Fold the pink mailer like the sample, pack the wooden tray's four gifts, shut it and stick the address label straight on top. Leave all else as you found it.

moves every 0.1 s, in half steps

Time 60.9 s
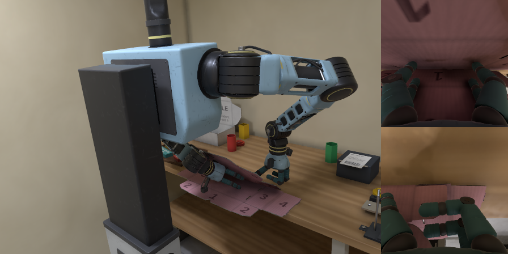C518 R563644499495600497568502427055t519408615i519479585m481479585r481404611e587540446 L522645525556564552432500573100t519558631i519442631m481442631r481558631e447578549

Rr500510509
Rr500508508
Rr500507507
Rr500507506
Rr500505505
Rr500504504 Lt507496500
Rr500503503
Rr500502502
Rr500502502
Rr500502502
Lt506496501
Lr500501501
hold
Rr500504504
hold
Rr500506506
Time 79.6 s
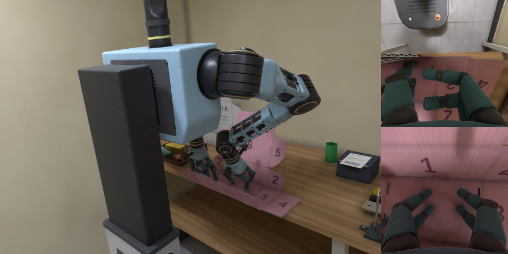C518 R535645519527589537573506432046t519469631i519531631m481531631r481469631e572552464 L495646539504600503432500574023t519476604i519437632m481434631r481478585e429559563

L511500538i500504502
L505494569i500501501
L485488599i500496499
L476474618i500494498
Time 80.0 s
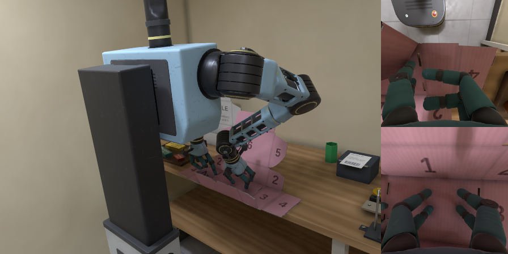C518 R535645519527589537573506432046t519469631i519531631m481531631r481469631e572552464 L495645551504600503432500574023t519476604i519437633m481434631r481478585e427557564

L483458623498500502500
L500442621497500504500
Rm500506504 L512432619i500499499
L531438617495500507500e530470518
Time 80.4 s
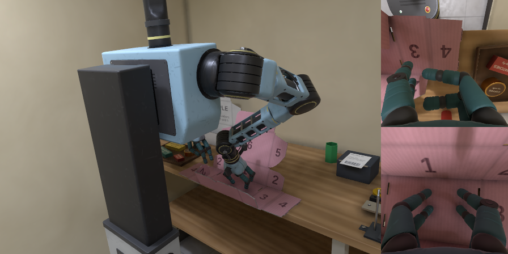C518 R535645519527589537573506432046t519469631i519531631m481531631r481469631e572552464 L494636571502600502433500574026t519476604i519434631m481434631r481478585e423550566

L553454614488500511500
L578474611482500514500
L598488608477500517500
Rm500506503 L600502582478500515500
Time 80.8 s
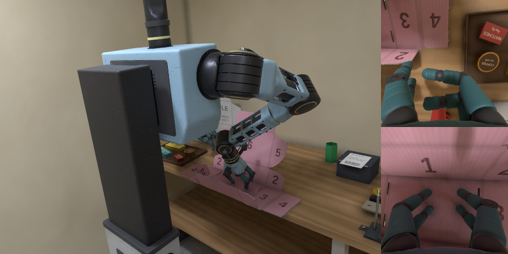C518 R535645519527589537573506432046t519469631i519531631m481531632r481469631e572552464 L506631590494599491433503574026t519476604i519434631m481434631r481478585e439550569

L589518540485500510500
L566540493
L536562454502500502500
L508572439506500503500
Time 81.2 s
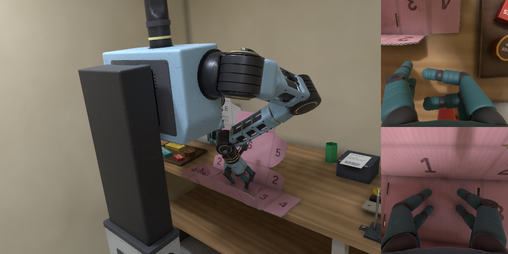C518 R535645519527589537573506432046t519469631i519531631m481530632r481469631e572552465 L516637589491599486432504574026t519476604i519434631m481434631r481478585e458554564

L484568441507500505500
Rm500507502 L476552456
L481532475504502503500
hold
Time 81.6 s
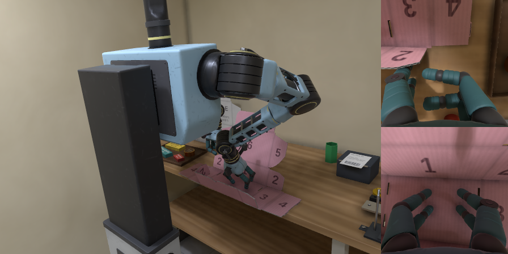C518 R535645519527589537573506432046t519469631i519531631m481531631r481469631e572552464 L512645582489599489433501574026t519476604i519434631m481434631r481478585e455558563

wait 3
Rm500507503
hold
L500500498
hold
hold
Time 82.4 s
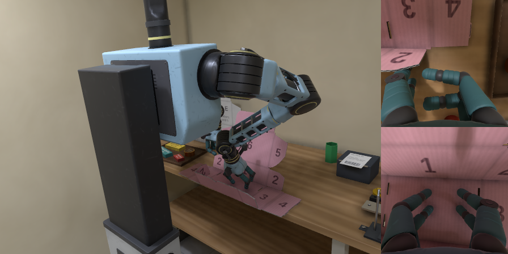C518 R535645519527589537573506432046t519469631i519531631m481531631r481469631e572552464 L512646582489599489433501574026t519476604i519434631m481434631r481478585e454558563

hold
L475508493493498495500
Rm500507504 L452514479488496486500e430498513
L446508454497496477500e395488518
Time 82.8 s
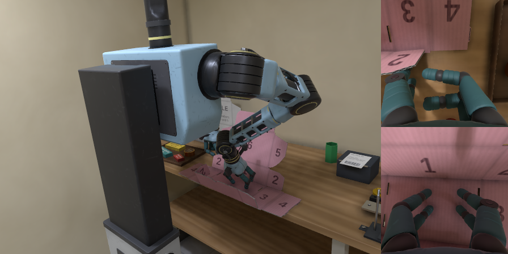C518 R535645519527589537573506432046t519469631i519531631m481531631r481469631e572552464 L509647580491599486432504574026t519476604i519433631m481434631r481478585e450558564

L458494426512498471500i500501500
L468490405520500470500
L474492396520502474500i500501500
L474496396512502485500i500499500
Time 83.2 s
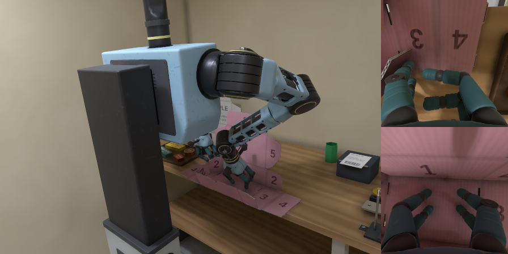C518 R535645519527589537573506432046t519469631i519531631m481531631r481469631e572552465 L502646568507600495433508573024t519476604i519436632m481434631r481478585e432555566

L481498403506502497500i500497499
Rm500507503 L518498424509500507500i500496499
L558502447512500514500m500497498
L578504478i500499500m500494498
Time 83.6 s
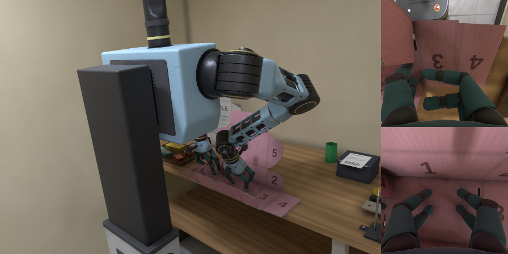C518 R535645519528589537573506432046t519469631i519531631m481531632r481469631e572552464 L503646554507600501433504574027t519476604i519433631m481436632r481478585e432557565

L572504502i500501500m500492497
L547502510
Lm500495498
Lm500499499
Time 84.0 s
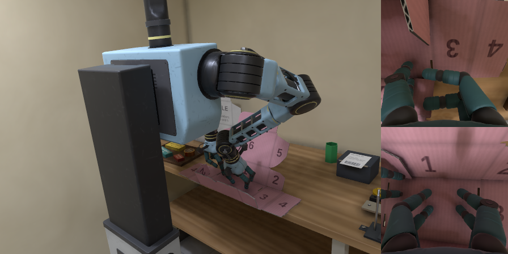C518 R535645519527589537573506432046t519469631i519531631m481531632r481469631e572552465 L512646554504600503433500574026t519476604i519434631m481430629r481478585e441560564

Rm500507502 Lm500503501
Rm500507502 L504502501m500505502
Lm500504502
hold
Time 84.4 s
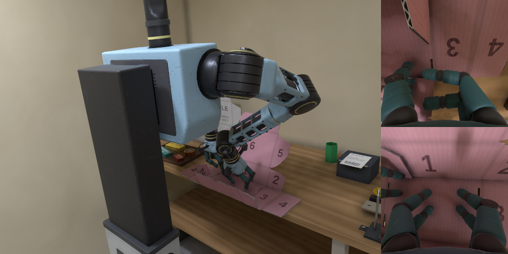C518 R535645519527589537573506432046t519469631i519531631m481531631r481469631e572552464 L512646555504600503433500574026t519476604i519434631m481432630r481478585e441560564

hold
hold
L499500504
L488492516498500498500
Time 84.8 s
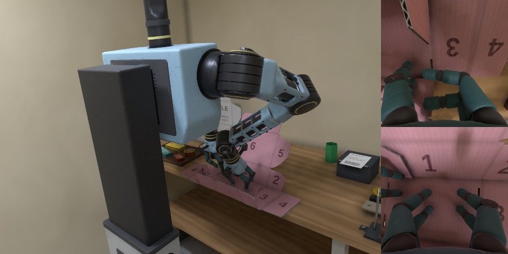C518 R535645519527589537573506432046t519469631i519531631m481531631r481469631e572552464 L512646555504600503433500574026t519476604i519434631m481432631r481478585e441560564

L473484533495500495500
L452484554m500502501
L435488566497500495500
L423486550497498506500e436464510
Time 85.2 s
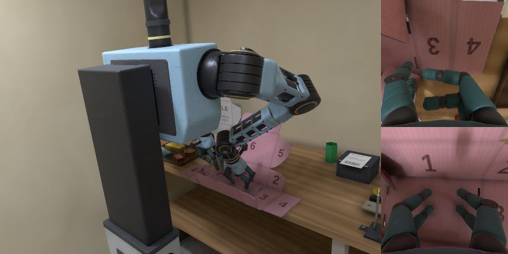C518 R535645519527589537573506432046t519469631i519531631m481531631r481469631e572552464 L504643563507600501433504574026t519476604i519434631m481434631r481478585e433556565

L420478522496498514500
L437466491498500516500
Rm500507504 L459458478499500510500
L479468479
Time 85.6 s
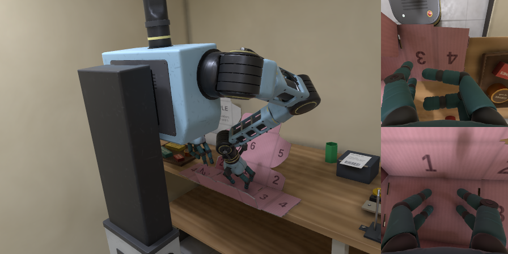C518 R535645519527589537573506432046t519469631i519531631m481531631r481469631e572552464 L493638563501600500433501574026t519476604i519434631m481435632r481478585e425551566

hold
L499494496
hold
L504500501
hold
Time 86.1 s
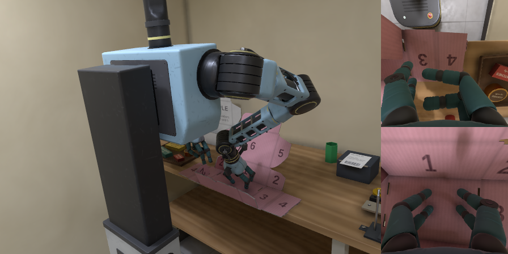C518 R535645519527589537573506432046t519469631i519531631m481531631r481469631e572552464 L492636562500600500433500574026t519476604i519434631m481435632r481478585e423550566

Rm500507503
hold
hold
L506502501
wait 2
L502500500
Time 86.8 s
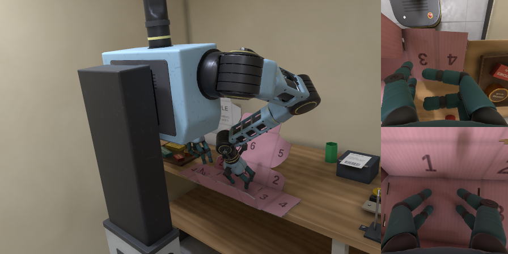C518 R535645519527589537573506432046t519469631i519531631m481531631r481469631e572552465 L493636562500600500433500574026t519476604i519434631m481435632r481478585e424550566

hold
hold
Rm500507502 L503470494496500497500t500528521i500534501m500533500r500536541
L506440487495500495500t500546526r500544544
L518416472491500493500t500547522i500531499m500528499
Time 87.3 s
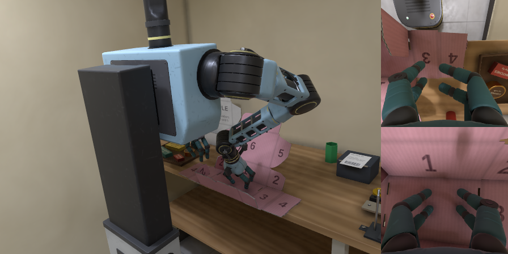C518 R535645519527589537573506432046t519469631i519531631m481531631r481469631e572552464 L493631561502600498433503574031t519507626i519461633m481461633r481505622e422549566

Rm500507503 L530416456491500493500t500530509m500515497r500531515
L556440433t500514502r500517506
L574474417m500504499
L570514427t500502500e576532504
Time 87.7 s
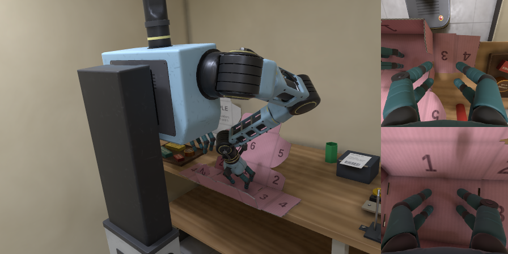C518 R535645519527589537573506432046t519469631i519531631m481531631r481469631e572552464 L502622550505600495433507574042t519528631i519470631m481470631r481528631e425548568

L551544448e561532498
L526566475e537528495
L507572493
L502554500
